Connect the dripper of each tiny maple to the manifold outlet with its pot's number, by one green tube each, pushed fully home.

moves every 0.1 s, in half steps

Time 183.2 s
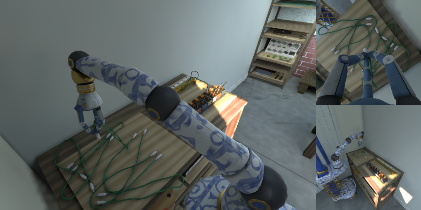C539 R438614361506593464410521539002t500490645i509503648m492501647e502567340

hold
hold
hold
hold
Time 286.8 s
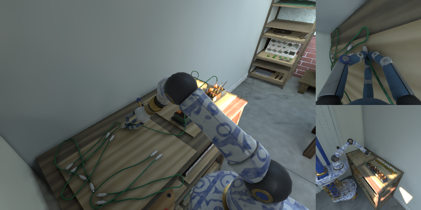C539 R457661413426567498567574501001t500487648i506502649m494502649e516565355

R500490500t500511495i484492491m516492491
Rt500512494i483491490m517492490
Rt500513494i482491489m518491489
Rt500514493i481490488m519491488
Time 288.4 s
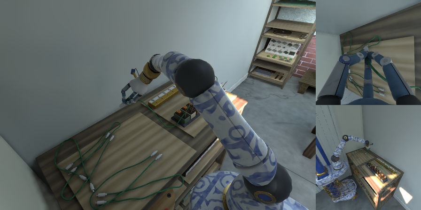C539 R459620417437578499578563505000t500487648i506502649m495502649e523550343

R502454506
R500478502
R500492500500500500500
R500500500
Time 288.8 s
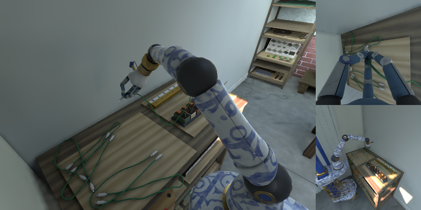C539 R459614418439579499579561506000t500487648i506502649m495502649e524549342

hold
hold
hold
hold
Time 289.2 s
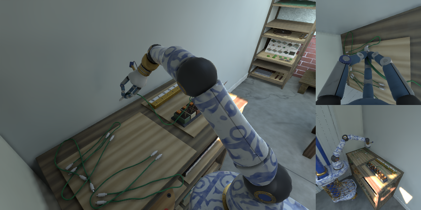C539 R459614418439579499579561506000t500487648i506502649m495502649e524549342

B500497500
B500491500
B500483500
B500476500
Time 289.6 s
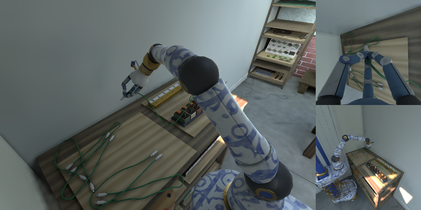C539 R462614420439579499579561506000t500487648i506502649m495502649e526549345

B500470500
B500465500
B500459500
B500454500
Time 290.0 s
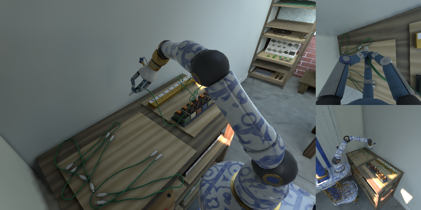C539 R470614429439579499579561506000t500487648i506502649m495502649e536549356

B500449500
B500446500
B500442500
B500440499
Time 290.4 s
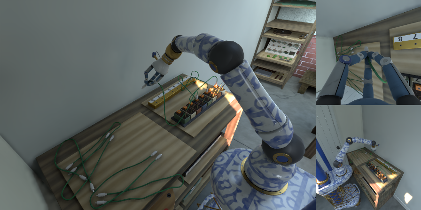C539 R485614445439579499579561506000t500487648i506502649m495502649e552549372

B500438499
B500437500
B500437500
B500438500
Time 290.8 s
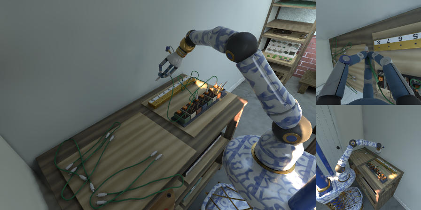C539 R506614467439579499579561506000t500487648i506502649m495502649e570549391

B500439500
B500440500
B500444500
B500447500
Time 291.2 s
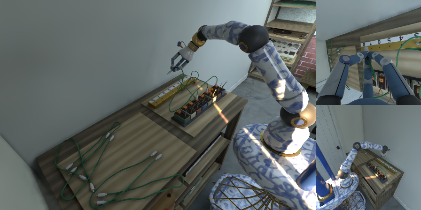C539 R524614485439579499579561506000t500487648i506502649m495502649e588549410

B500452500
B500457500
B500462500
B500467500
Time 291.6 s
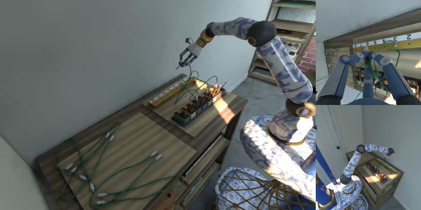C539 R537614499439579499579561506000t500487648i506502649m495502649e601549423

B500474500
B500481500
B500487500
hold
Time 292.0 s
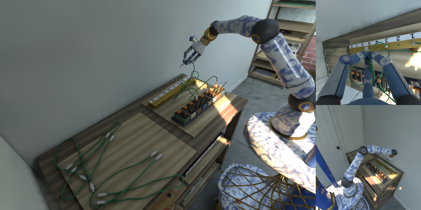C539 R543614505439579499579561506000t500487648i506502649m495502649e607549430

hold
hold
hold
hold
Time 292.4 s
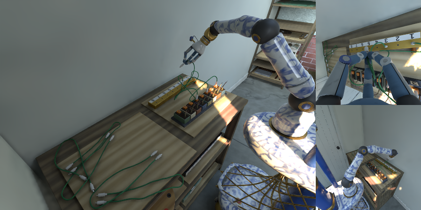C539 R543614505439579499579561506000t500487648i506502649m495502649e607549430

hold
hold
hold
R505498508501498490500
R508498519504496478500
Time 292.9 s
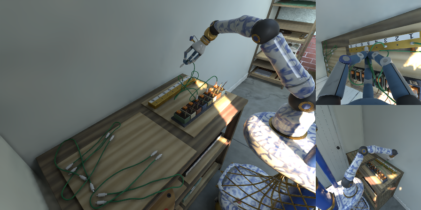C539 R543614506441581499581559506000t500487648i506502649m495502649e606550430

R513498533507494463500
R517500541508492451500
R520506544507490445500
R522520542505490445500
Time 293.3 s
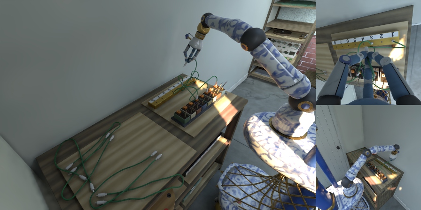C539 R548614514470595501595529514000t500487648i506502649m495502649e601561439

R525552530504492451500
R524584518503492462500
R509600513502494478500
R495602516501498490500
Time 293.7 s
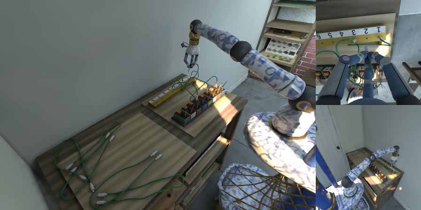C539 R553630519498600502598502519000t500487648i506502649m495502649e597578449

R493578513
R495546508
R496520502
R498512500
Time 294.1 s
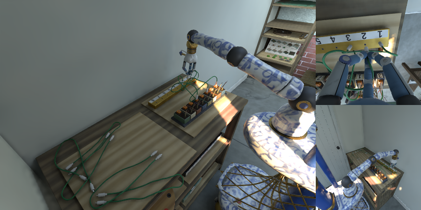C539 R552642521499600502598500519000t500487648i506502649m495502649e595584450

hold
R500500500
hold
hold
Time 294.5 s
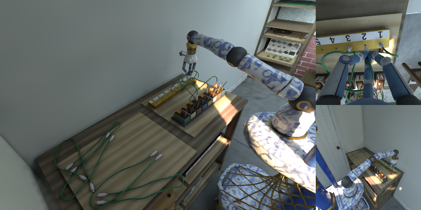C539 R551643521499600502598500519000t500487648i506502649m495502649e595584450

R496508500500500498500
R492516499500500496500
R494518499
R500512498500498498500
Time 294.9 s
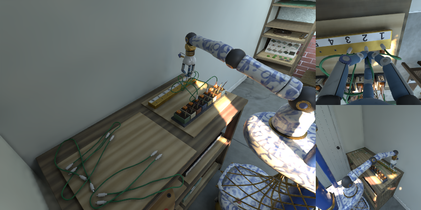C539 R550646520501600502598499519000t500487648i506502649m495502649e595587451

R504506498
R504506498
R502506498
R500508498
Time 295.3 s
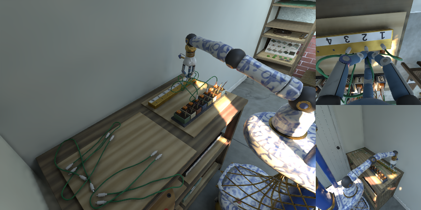C539 R551647520501600502598498520000t500487648i506502649m495502649e594586450

R498512498502500502500
R494518501502500506500t500513493i481490488m518491488
R490518503502500506500t500509496i487493493m512494493
R490518505501500506500
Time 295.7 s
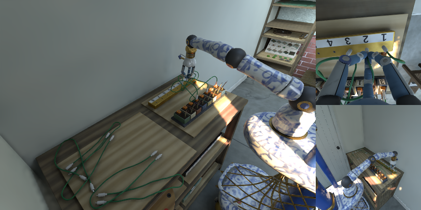C539 R550649520498600504598501520000t500487648i506503649m495502649e593585448

R492518503500500504500
hold
R496516500
hold
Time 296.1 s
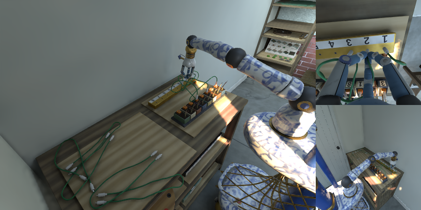C539 R549649520496600504598503520000t500487648i506503649m495502649e593584448

hold
hold
R500518500
R502522500
R502526500
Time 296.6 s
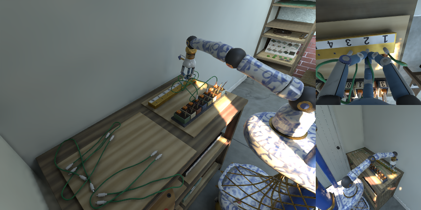C539 R549650520496600504598503520000t500488648i506503649m495502649e593584448

R500524500
R498526500e492514495
R498528500i486492492m513493492
Rt500510495i485491491m515492491
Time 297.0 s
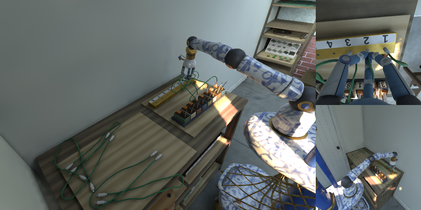C539 R549651520496600505598503520000t500488648i505503649m495503649e592585447

Rt500511494i484490490m516491490
Rt500512494i483490489m517490489
Rt500513494i482489489m518490489
Rt500514494i481489488m518489488
Rm519489487
R496526502
R496530502
R496534502
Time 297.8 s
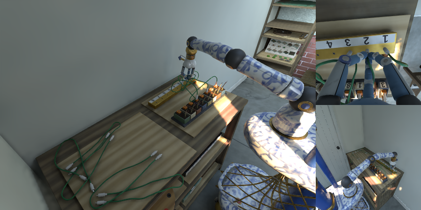C539 R549651520496600505598503520000t500488647i505504648m496503649e592585447

R494536502
R494538502
hold
hold
hold
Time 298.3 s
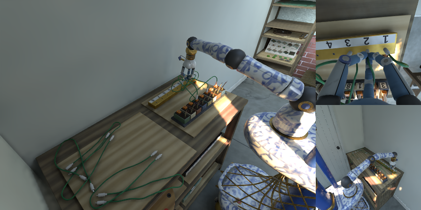C539 R549651520496600505598503520000t500489647i505504648m496504649e592585447

R496512502
R498494502
R498490500
R498492500
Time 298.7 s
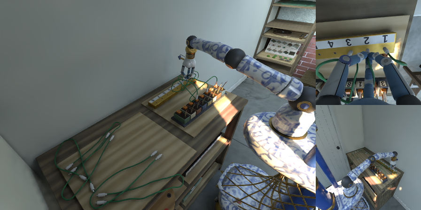C539 R549650520497600504598502520000t500488647i505504649m495504649e592585447

Rt500509496i487491492m513491492
Rt500508496i487491493m512492492
R500498500
Rm513492492
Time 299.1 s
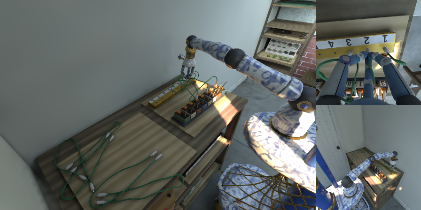C539 R549649520497600504598502520001t500488648i505503649m494503649e593585448

hold
hold
R498502500t500502497i495497495m505497495
R500504500t500490499i511506498m490506498
R500502500t500482499i521512498m479512498
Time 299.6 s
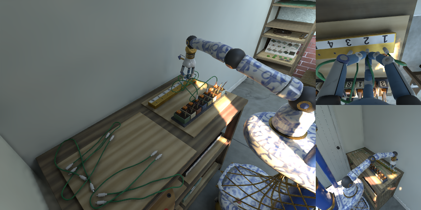C539 R549650520497600504598502520010t500482647i509505647m490506648e593585448

Rt500482500i522513499m478513498
R500494500m480512498
R502490500i507504500m486508498
R502476500m491506498
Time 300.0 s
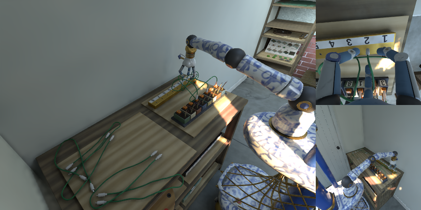C539 R549648520497600504598502520051t500468647i528516647m468518645e593584448

R502458498
R504434496m498502500
R507414491m500500501
R513398485m502499502
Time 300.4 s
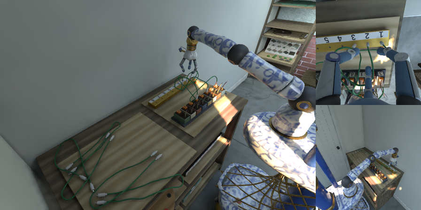C539 R550633519497600504598502520053t500468647i528516647m466520645e595580448

R520392476m503498501
R522402474m505497501
R518418476m505497501
R513442483
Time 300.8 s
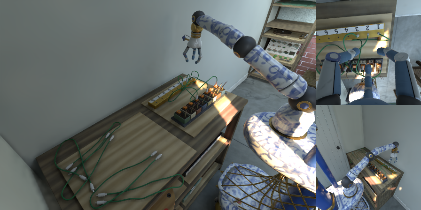C539 R554613514496600504598503520049t500468647i528516647m470517647e598570445

R509464489m502499500
hold
R502496498
hold
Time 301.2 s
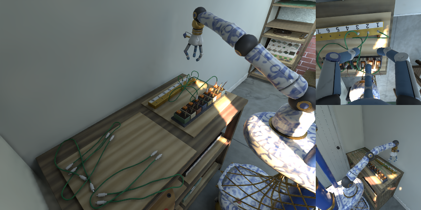C539 R555610513497600504598502520048t500468647i528516647m472516647e599568444

hold
hold
B500505500
B500513500
R498500498 B500522500
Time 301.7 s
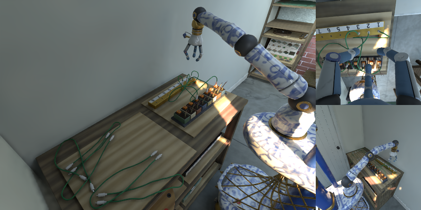C539 R554610513497600504598503520048t500468647i528516647m472516647e598568442

B500530500
B500538500
B500544500
B500549500
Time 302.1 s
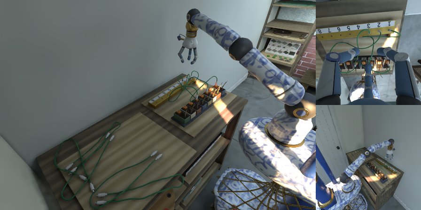C539 R543610501497600504598502520048t500468647i528516647m472516647e587568432

B500552500
B500554500
B500554500
B501552500
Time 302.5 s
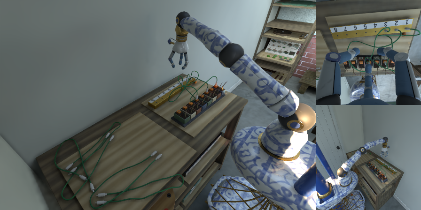C539 R527610484497600504598502520048t500468647i528516647m472516647e572568415

B501549500
B500543500
B500537500
B500529500
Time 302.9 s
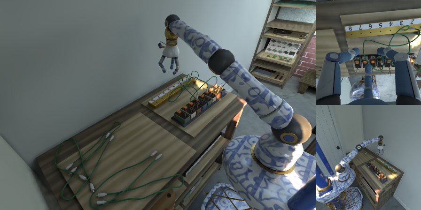C539 R514610471497600504598502520048t500468647i528516647m472516647e559568402

B500521500
B500512500
hold
hold
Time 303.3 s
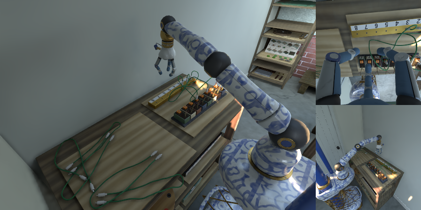C539 R510610466497600504598502520048t500468647i528516647m472516647e554568398

hold
hold
hold
hold
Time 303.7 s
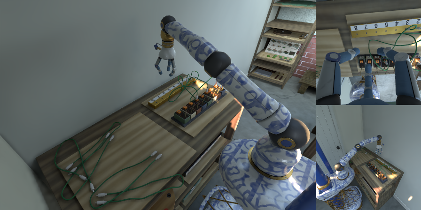C539 R510610467497600504598502520048t500468647i528516647m472516647e554568398

R499500488500486500500
R496500474500472500500
R490498457500454498500
R489498445500440498500
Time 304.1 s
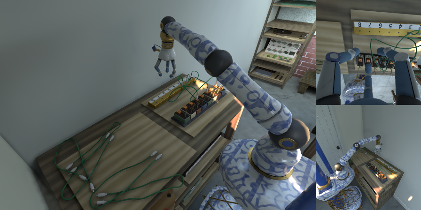C539 R509610462496600503592502539048t500468647i528516647m472516647e553563392

R486500435500430498500
R486498431502426498500
R486498431502424498500
R486498429500424500500
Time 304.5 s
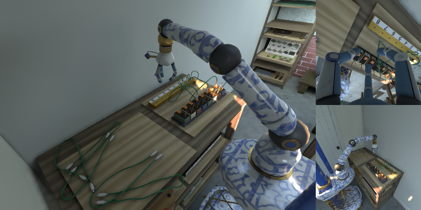C539 R506610447496600502560500580048t500468647i528516647m472516647e554554379

R486500431500424500500
R486500431500424500500
R486500431500424500500e515474461
R486498431500424500500
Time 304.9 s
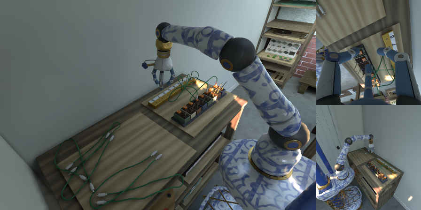C539 R503610433495600500508500600048t500468647i528516647m472516647e558547369

R486500429502422500500
R486500431500424500500
R486498431500424502500
R486500431500424502500
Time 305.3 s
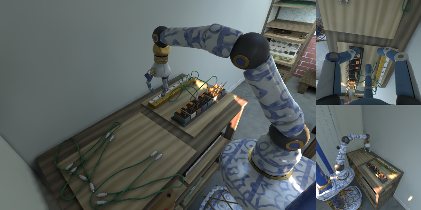C539 R499610418494600499453499588048t500468647i528516647m472516647e563541363

R486504431502424502500
R486510431502424502500
R486520433500426502500
R486532433500428502500
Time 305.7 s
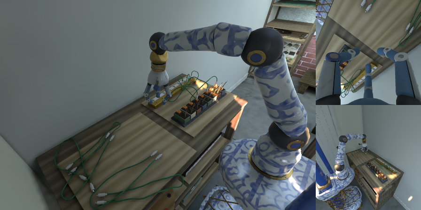C539 R497613403494600497413496550048t500468647i528516647m472516647e567538359

R486548435500430504500
R487560439502434504500
R489570445502438504500e491504487
R489576447502442504500
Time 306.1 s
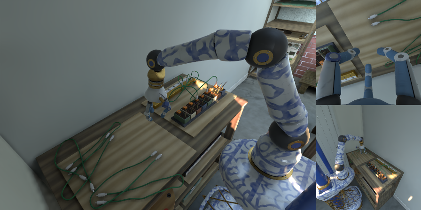C539 R494625390494600495400494503048t500468647i528516647m472516647e567538357

R489578447500442504500
R490580449502442504500
R490580449502442504500
R489578447502444504500
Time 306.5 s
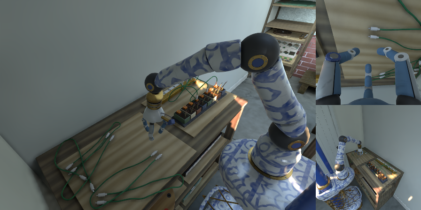C539 R491642379493600494408492461048t500468647i528516647m472516647e562541356

R492572453500448504500
R492564458500454504500
R495546470500466504500
R496528480500480504500
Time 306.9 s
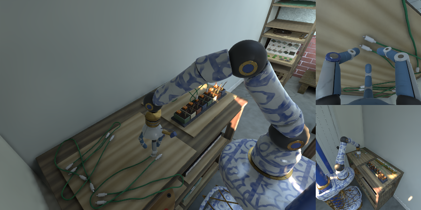C539 R490656370493599493426490433048t500468647i528516647m472516647e557544356

R499512492500490502500
R500504498
hold
hold
Rt500492500i497498501m503498501
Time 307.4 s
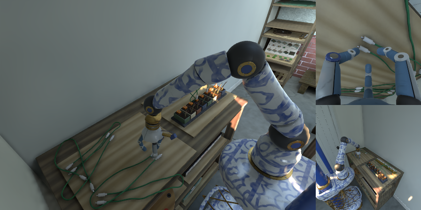C539 R489657368493599492430489430048t500467647i528516647m472516647e556545357

hold
Rt500492500
Rt500491500i497498501m503498501
Ri497498501m503498501
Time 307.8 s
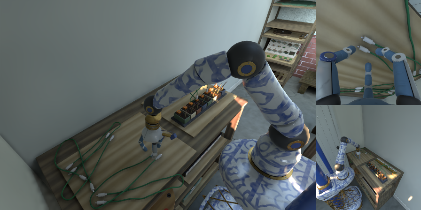C539 R489657368493599492430489430051t500456647i524514648m475514648e556545357

Ri496498500m503498501
Ri495497500m504498500
Ri495497499m505497499
Ri495497499m505497499
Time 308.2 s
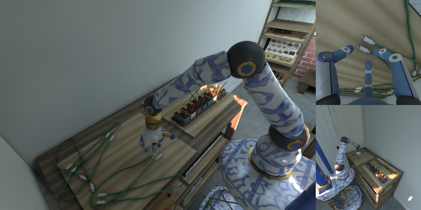C539 R489657368493599492430489430046t500453647i520511648m479512648e556545357

Ri495497499m505497499
Ri495497499m505497499
Rm505498499
hold
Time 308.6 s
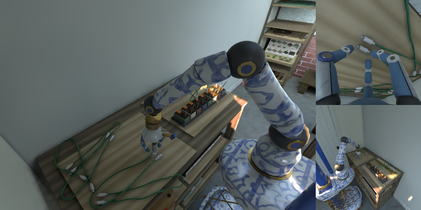C539 R489657368493599492430489430037t500453647i514508647m486508647e556545357

hold
hold
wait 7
R494506495504502496500
R487512489507506493500
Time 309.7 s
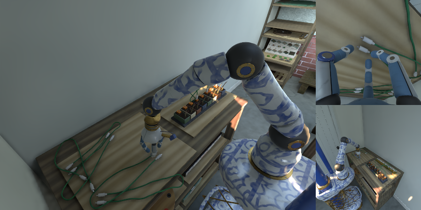C539 R489658368494600494429492430035t500453647i513508647m487508647e556546356

R483516485507506493500
R487514487506504496500
R492512495504502498500
R498510498
